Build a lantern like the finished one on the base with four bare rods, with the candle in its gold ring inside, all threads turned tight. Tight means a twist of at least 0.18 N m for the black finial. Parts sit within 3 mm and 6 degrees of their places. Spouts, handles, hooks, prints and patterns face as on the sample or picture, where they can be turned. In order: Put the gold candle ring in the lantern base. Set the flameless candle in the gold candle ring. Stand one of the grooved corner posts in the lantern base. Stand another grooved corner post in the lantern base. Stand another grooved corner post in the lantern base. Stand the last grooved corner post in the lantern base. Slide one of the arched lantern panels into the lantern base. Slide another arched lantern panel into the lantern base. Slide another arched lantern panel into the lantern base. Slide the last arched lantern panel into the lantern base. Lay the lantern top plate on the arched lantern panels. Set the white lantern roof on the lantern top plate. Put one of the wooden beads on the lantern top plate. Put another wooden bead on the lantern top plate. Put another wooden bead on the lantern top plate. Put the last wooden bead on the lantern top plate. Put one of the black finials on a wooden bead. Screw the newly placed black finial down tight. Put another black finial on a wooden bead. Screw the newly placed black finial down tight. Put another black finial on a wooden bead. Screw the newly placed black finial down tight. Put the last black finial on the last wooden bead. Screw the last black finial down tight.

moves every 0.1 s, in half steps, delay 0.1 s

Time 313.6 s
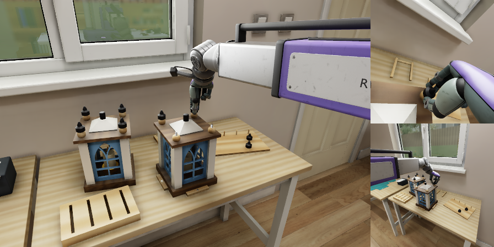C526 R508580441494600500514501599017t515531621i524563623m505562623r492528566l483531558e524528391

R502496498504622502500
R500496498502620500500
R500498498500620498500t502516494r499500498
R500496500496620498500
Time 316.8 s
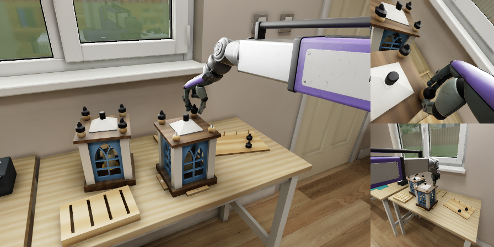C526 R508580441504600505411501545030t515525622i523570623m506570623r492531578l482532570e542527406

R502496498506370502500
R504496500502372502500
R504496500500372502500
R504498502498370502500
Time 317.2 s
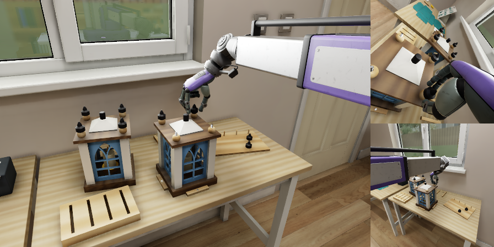C526 R508580441497600509408501460030t515525622i524570623m506570623r492531578l482532570e542527427

R502498502496370498500
R502496502494390496500
R502494500494434498500
hold
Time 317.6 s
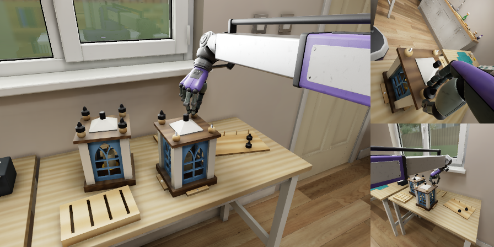C526 R508580441493600504454501411030t515525622i524570623m506570623r492531578l482532570e531527441

hold
hold
Rt500502500i500497500
Rt500505500i500494500m500496500
Rt500505500i500493500
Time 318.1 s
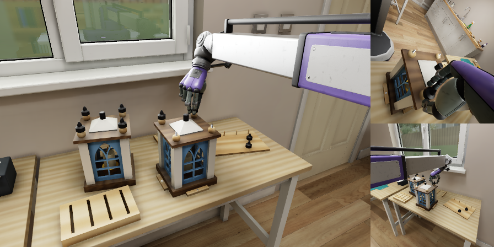C526 R508580441493600503458500409028t515526622i524568623m506570623r492531578l482532570e529528443

R502498498500502500500t500505500i500493499m500496500
R502498498500506500500t500502500i500498500m500496500
R502498498500510500500t500500499m500496501
R502498500500522500500m500495500
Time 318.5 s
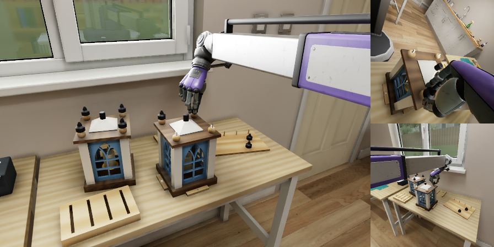C526 R508580441494600503456500410021t515529623i524564623m506565623r492531578l482532570e529528442

R502500500502538502500t501507498i499496499m500499499l501500500
R502500498502564502500t502514496i499493498m500496497r500499496l501499497
R502498496502588502500t502519494i498489497m500493496l502499496
R500498496502606502500m500492497r500499496
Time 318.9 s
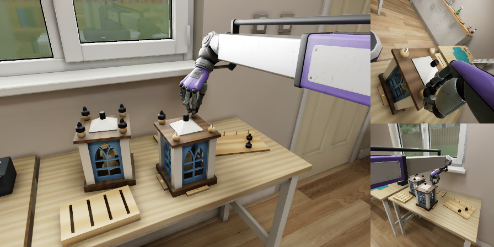C526 R508580441494600505436500424019t514531622i524564623m506564623r492531577l482532570e535528438

R500496496502614500500t504518494r500499496l502500496
R500496498500620500500r500499496l501499496
R500498498498620500500i499489498r500499496l501499496
R500498500496618502500r500499496l501499496
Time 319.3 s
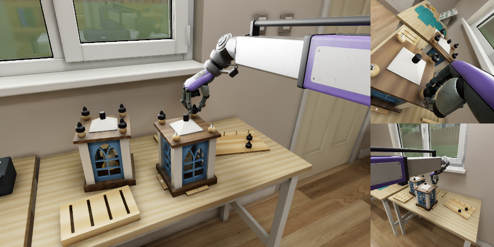C526 R508580441501600507400501499018t514531622i524564623m507563622r492530572l483531563e544527415

R500498500496620504500r500499496l501500497
R502498500496620506500m499492497r500499496l501500497
R502498500496620506500m499493497r500499496
R502498498496620508500
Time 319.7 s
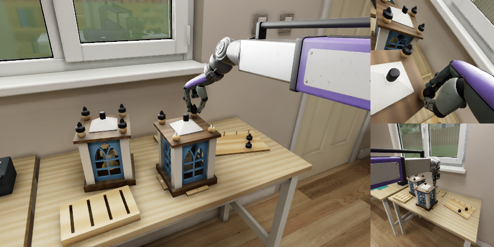C526 R508580441502600501430501572017t514531622i525563623m506563622r492528568l484530559e538527399

R502498498498620508500r500500497l500501499
R502498498500620508500
R502498498502620508500
R502498498504620506500t505518493r500501498
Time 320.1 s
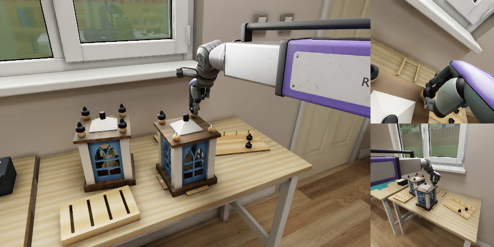C526 R508580441495600499504501600017t514531622i525563623m506563622r492528566l483531557e524527391

R502498498504622504500
R500498498504622502500
R500496500502622500500
R500496500500620498500
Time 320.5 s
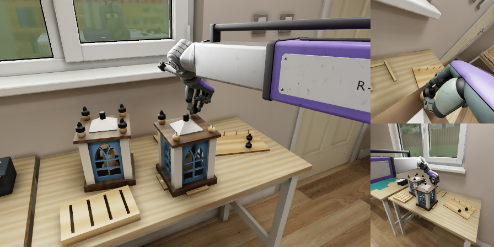C526 R508580440493600506576501565017t514531622i525563623m506562622r492529565l483531557e505528398

R500496500498620498500
R500496500496620498500
R500496502494614498500
R502496502494576498500
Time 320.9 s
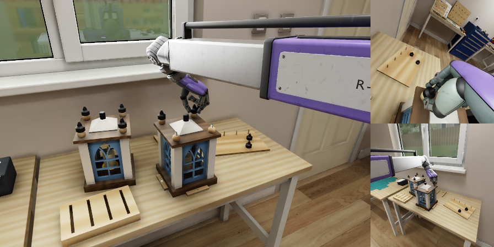C526 R508580440500600508599501490017t514531622i525563623m506562622r492529565l483531557e494528418

hold
hold
hold
Rt503510497i499495499m500497499
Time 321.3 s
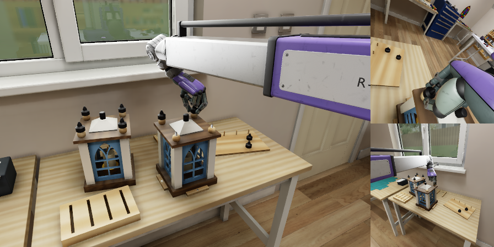C526 R508580441502600506594500467017t514531622i525563623m506562622r492529565l483531557e494528423

R502496500500498500500t500501500i500501500m500501500r500500501
R502496500500494500500t500499500r500500501
R502496498500488500500r500500499
R504498498502472500500t500499500i500501500m500501500r500500499
R504498498504450500500
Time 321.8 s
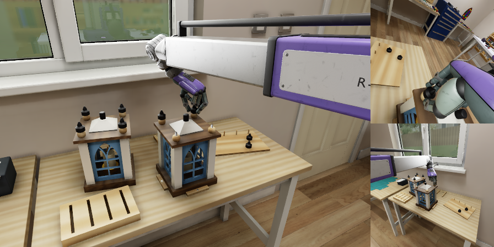C526 R508580441502600506596500473021t513529622i525564623m506564622r493529565l483531557e494528420

R504498498504418500500t501495500i500505500m500505500r499500500
R504498498504390500500i499506500m500506500r499501506l500499505
R504496498502374500500t501498500r499501507l499500509
R504496498502372500500m500502501r500501504l499500506
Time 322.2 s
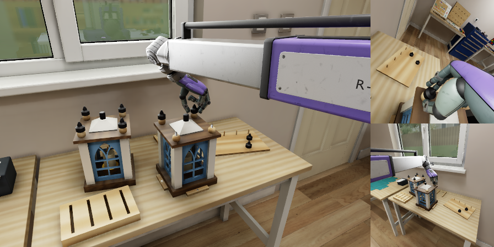C526 R508580441497600507595500531030t514524622i524569624m506570622r492529569l483530560e501528402

R504496498500372500500i500500499m500500501r500501503l500501503
R504498500500372498500r500501503l500501502
R502498500500372496500l500501502
R502498500500372494500r499501503l500501502
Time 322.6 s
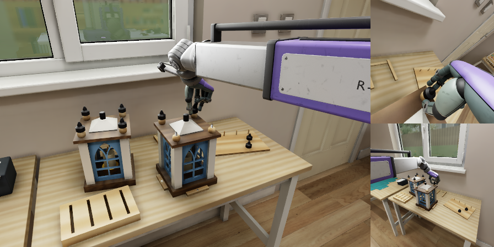C526 R508580441495600502537501593030t514525622i524570622m506570623r492530574l482531565e520528392

R502496500502374492500r500501503l500501505
R502496500502376492500
R502498500504376494500
R502498500506378496500
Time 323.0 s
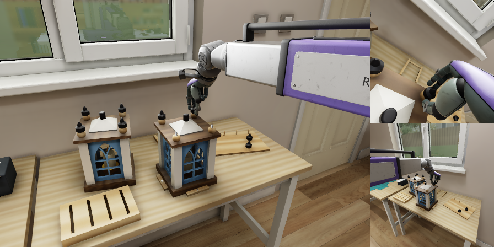C526 R508580441502600499454501589030t514525622i524570622m506570623r492532578l482532570e536527397

R502498498508376498500
R502496498506372498500
R504496498506370500500
R504496500504370502500
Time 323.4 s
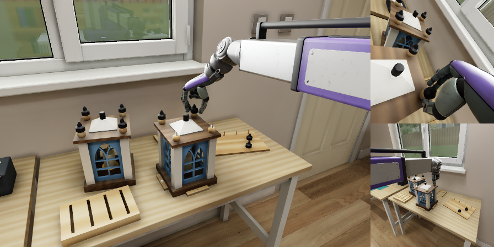C526 R508580441503600507403501524030t514525622i524570622m506570623r492532578l482532570e544527413

R502496500500372502500
R504496502498370502500
R502496502496372500500
R502498502494374498500
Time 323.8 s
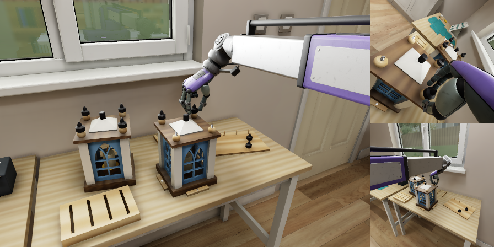C526 R508580441495600508419501441030t514525622i524570622m506570623r492532578l482532570e537527435

R502496500494410498500
R502496500496458498500
hold
hold
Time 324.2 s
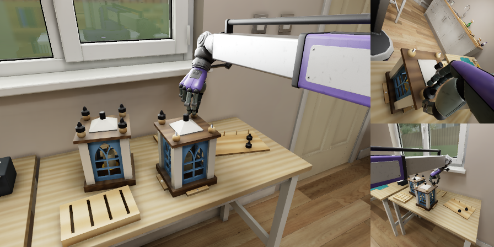C526 R508580441493600503459500409030t514525622i524570622m506570623r492532578l482532570e529528443

Rt501501500i500502501m501498500
Rt501505500i500499501m501495500
Ri500497500m500494500
R502498498500502500500t500505500i500493500m500494500
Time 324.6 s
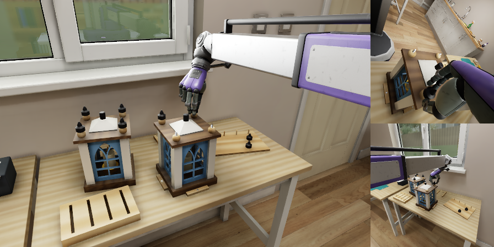C526 R508580441494600503458500409026t515528622i524570623m507567623r492532578l482532570e529528443

R502498498500506500500t500499500i500493500m500494500
R502498498500510500500t500499500i500494500m500499500
R502498498500522502500i500494499m500500499
R502498500500538502500t500504499i499498500m500495498
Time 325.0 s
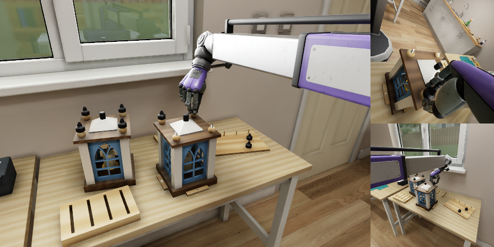C526 R508580441494600503452500413021t515527622i524563623m507564624r492532578l482532570e530528442

R502498498502564502500t501511497i499495499m499492497r500499497l501500498
R500498498502588502500t501515495i498493498m499489496r500499496l501499496
R500498498502606502500t501515495i498492498m499489496r500499496l502499496
R500498500500614502500t501513496i499494499m500491497r500499496l502499496
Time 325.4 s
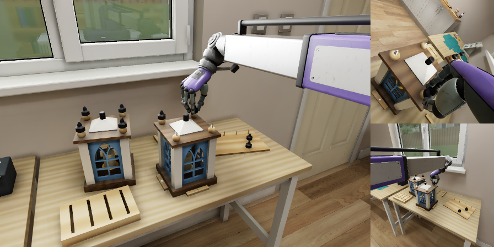C526 R508580441496600507413500450018t515530622i524562623m506563623r492531575l483531566e540528431

R502498500500618500500t501515495i499493498m500490496r500499496l501499496
R502498500498620500500t501516494i499491498m500489496r500499496l501499496
R502498500496620500500t501517494r500499496l501499496
R502498500496618502500r500499496
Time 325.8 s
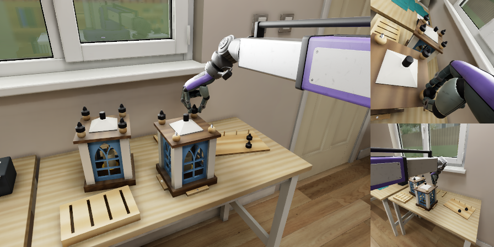C526 R508580441502600505404501529017t515530622i524562623m507563623r492529571l484530561e543527410

R502498500496618504500m499488495r500499496l500500498
R504498500496620506500r500499496
R504498498496618508500
R504498498496618508500r500500496l500501499
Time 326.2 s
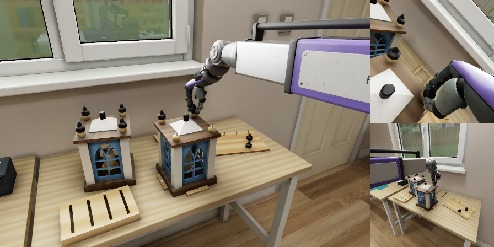C526 R508580441500600500447500585017t515530622i524561623m507563623r492528567l483530559e538527398

R504498498498618508500
R504498496500620506500
R502498496502622504500
R502498496504622504500
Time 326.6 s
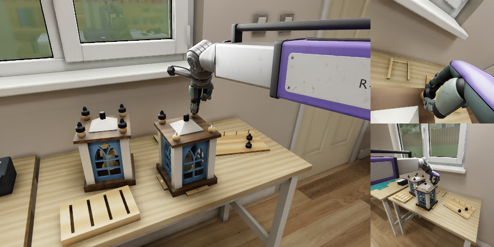C526 R508580441493600502534501594017t514530622i524561623m507563623r492529565l483531557e519528392

R500498496504622502500
R500498496502620500500
R498498496498620498500
R498498496496620498500
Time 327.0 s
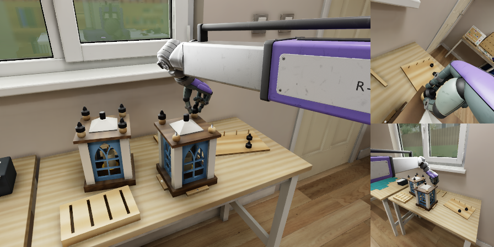C526 R508580441495599509592501539017t514530622i524561623m507563623r492529565l483531557e501528402

R498498498494620498500
R498496498492612498500
R498496498492576498500
Rt503517494i498493498r499500498l501500500
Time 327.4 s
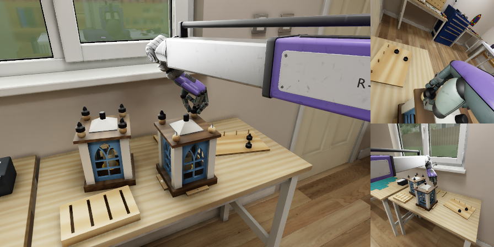C526 R508580441502600507595500470017t514530622i524561623m507563623r492529565l483531557e494528422

hold
R500496498498500500500
hold
Rt501509497i499496499m499494498r500500499
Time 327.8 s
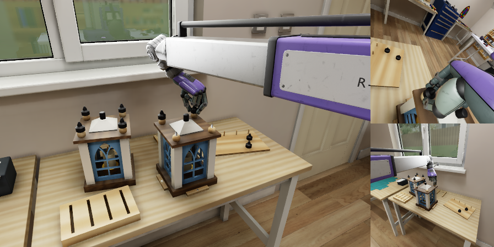C526 R508580441502600506594500467017t515530622i524562623m507563623r492528564l483531557e494528423

R500498498500498500500t499500500i501500500m500499500r500500501l500500501
R500498498500496500500t500499500i500501500m500501500r500500501l500500501
R500498498500492500500r500500499l501500500
R500498498502480500500t500499500i499500500m500501500r500500499l501500500
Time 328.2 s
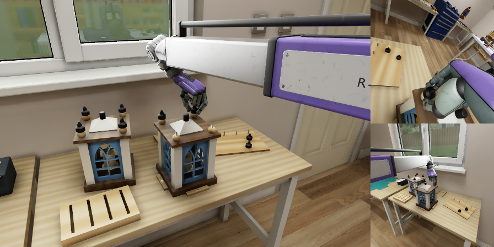C526 R508580441502600506595500468021t515528622i525564623m507565624r492528565l483530557e494528423

R502496498502462500500i500501500
R504498498504434500500t500495500i500504500m500505499r500500501l500500501
R504498498504404500500t500496500i500505500m500506499r499501506l500500506
R504498498504382500500t500498500i499505500l500499507
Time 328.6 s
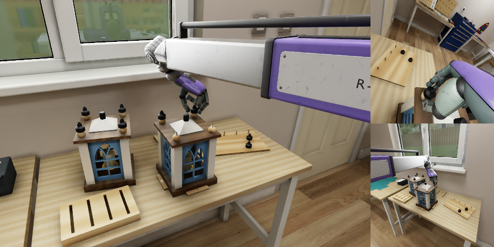C526 R507581441499600508599500510029t515525622i524568623m507569623r492528567l483530559e496528410

R506496498502372500500i499502500m500501500r500500506l500501508
R506496498500370500500r500502506
R504496498500372500500r500502505l500501504
R504498500498372498500r499502504
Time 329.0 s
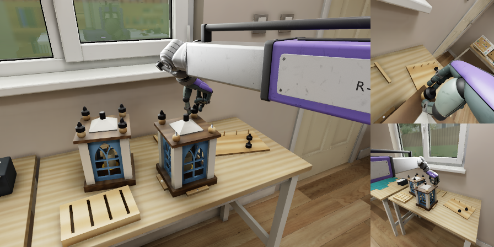C526 R507580441494600503556501583031t515525622i523570623m507570623r492530575l482531566e513528393

R504498500500370494500m499500500l500501502
R504498500502372492500l500502504
R502496500502376494500
R502496500504378494500
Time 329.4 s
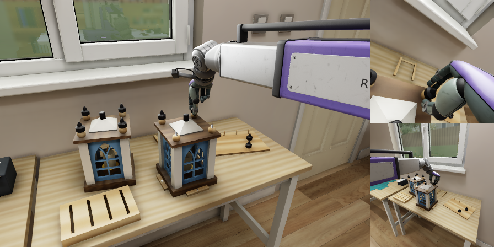C526 R507580440499600499473501596031t515525622i523570623m506570623r491532578l482532570e531528393

R502496500506378494500l500500501
R504498500506378496500
R504498500506374498500
R504498500506372500500
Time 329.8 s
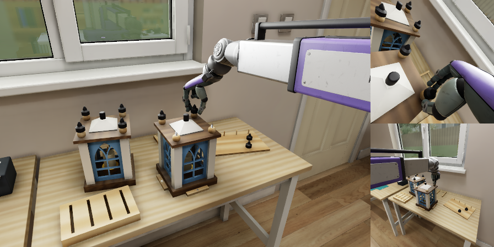C526 R508580441503600504411501545031t515525622i523570623m506570623r491532578l482532570e542527406

R502498500506370502500
R502496500502370502500
R504496500500372502500
R504496500498372500500
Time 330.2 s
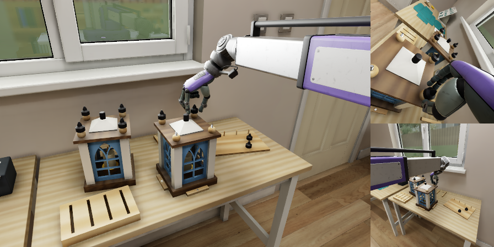C526 R508580441497600509409501459031t515525622i523570623m506570623r491532578l482532570e541528427

R504498500496372498500
R502496502494390496500
R502496502494434498500
hold
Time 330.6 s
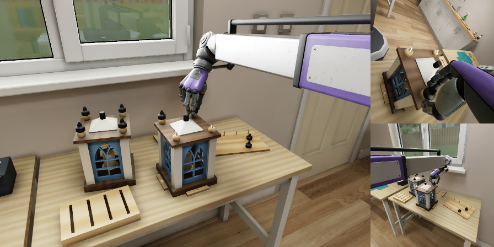C526 R508580441494600504457501410031t515525622i523570623m506570623r491532578l482532570e529528442

hold
hold
Rt500501500i500499500m500499500
Rt500504500i500495500m500495500
Rt500505500
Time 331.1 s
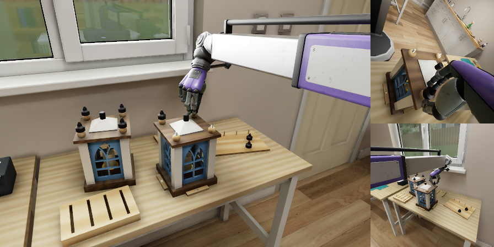C526 R508580441494600503458500409028t515526622i523568623m506569623r491532578l482532570e529528443

R504498498500502500500t500505500i500494500m500495500
R504498498500504500500t500504500i500494499m500495500
R502498498500510500500t500499500m500495500
R502498500500522500500t500504499i500498500m500498499
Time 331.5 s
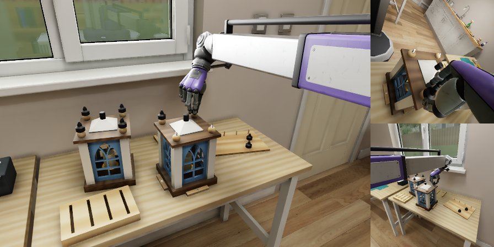C526 R508580441494600503456500410020t515529622i524563623m506564624r491532578l482532570e529528442

R502498500502538502500t501512496i499496499m500496497r500499496l501500498
R502498498502564502500t502519493i499492498m500492496l502499496
R502498496502588502500i498490498m500490496r500499496
R500496496502606502500r500499496l502499496
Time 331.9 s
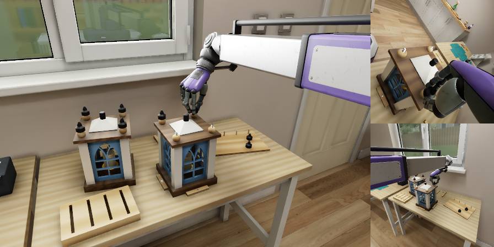C526 R508580441495600506424500435017t515531621i524563623m506564622r491531575l483531566e537528435

R500496498502614502500r500499496l501499496
R500496498500618500500t503517494r500499496l501499496
R500496498498620500500r500499496l501500496
R502496500496620502500r500499496
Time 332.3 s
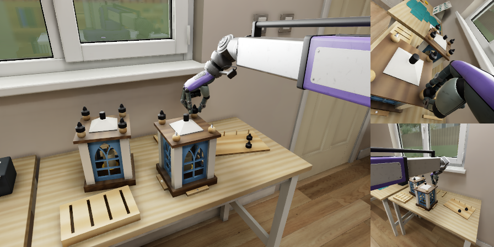C526 R508580441501600506400501509017t515531622i524562623m506563622r491529571l484530561e544528415

R502498500496618504500m500492497r500499496l500500498
R502498500494618504500r500499496l500500498
R504496500494618506500
R504498500496620508500t504517494r500500496l500501499
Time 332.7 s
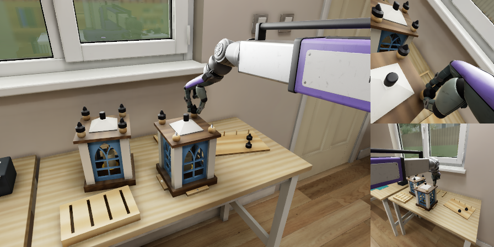C526 R508580441501600499438501579017t515531622i524562623m506563622r492528567l483530558e538528399

R504498498498618508500
R502498498500620508500
R502498498500620506500r500500497l501500500
R502496496502620504500
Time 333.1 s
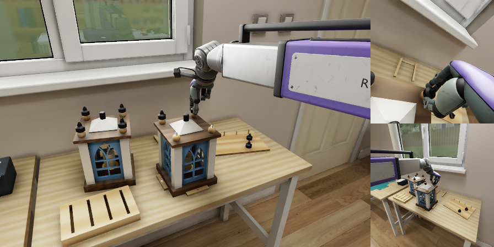C526 R508581441494600500514501599017t515531622i524562623m506563622r492528565l483531557e524528391

R502496496502622502500
R502498498504622502500
R500498498502620500500
R500496498500620498500
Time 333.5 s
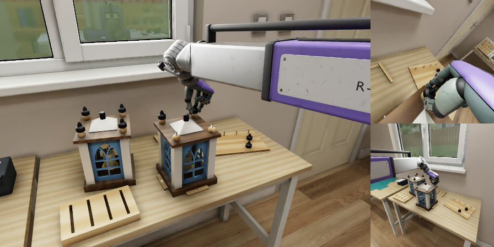C526 R508581441493600507576501565017t515531622i524562623m506563622r492528565l483531556e510528395

R500496498496620498500
R500496500494620498500
R500496500492612498500
R500496500494574498500
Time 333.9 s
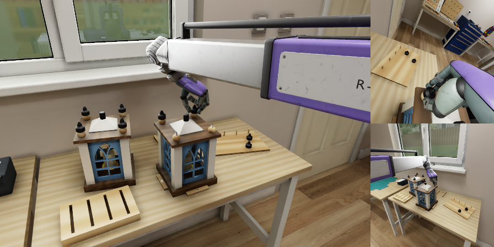C526 R508581441501600508598501480017t515531622i524562623m506563622r492528565l483531556e494528418

R500496500496532498500
hold
hold
R502496498t504513496i499493499m500494498
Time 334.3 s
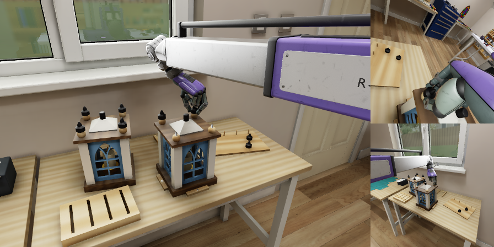C526 R508581441502600507594500467017t514531622i524562623m506563622r492528565l483531556e494529423

R502496498498498500500t501505499i500498500m500498500r500500499
R502496498498494500500t500499500i500501500m500501500r500500499l500500499
R502496498500486500500r499500500l499500500
R502496498502470500500i499501500m500501499r499500500l500500501
R502498498502450500500t500499500m500501500r501500500l501500501
